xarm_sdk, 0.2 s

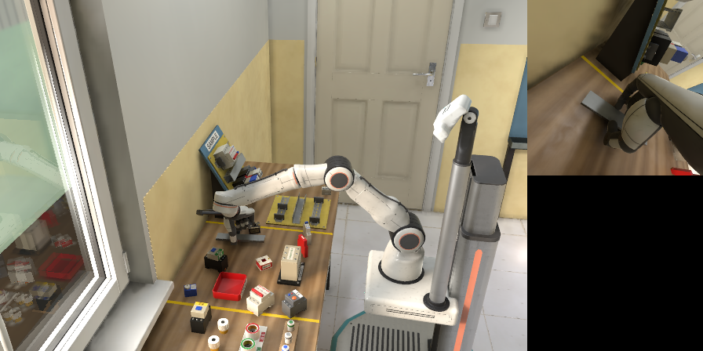R 712 -5 7, -8 0 -100, 7 -100 0, 17, tips 24 39 155, 24 92 156, 9 62 91, -14 59 82, -31 59 74. Camera 184 1550 1215, 22 -84 -49, -97 -24 -3
arm.set_servo_cartesian([711.7, -4.5, 7.3, -179.9, 4.7, 4.3])
arm.set_gripper_position(104)
arm.move_thumb(24.4, 39.0, 155.1)
arm.move_index(24.4, 91.6, 156.4)
arm.move_middle(8.8, 62.3, 91.5)
arm.move_ring(-13.7, 58.6, 81.7)
arm.move_little(-30.6, 58.8, 74.2)

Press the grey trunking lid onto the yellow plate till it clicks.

arm.set_servo_cartesian([696.9, -8.1, 38.3, -179.5, 4.2, 10.8])
arm.set_gripper_position(11)
arm.move_thumb(26.0, 56.9, 147.1)
arm.move_index(27.8, 75.2, 149.6)
arm.move_middle(8.8, 64.3, 89.5)
arm.move_ring(-14.7, 60.6, 79.7)
arm.move_little(-30.4, 59.1, 73.1)
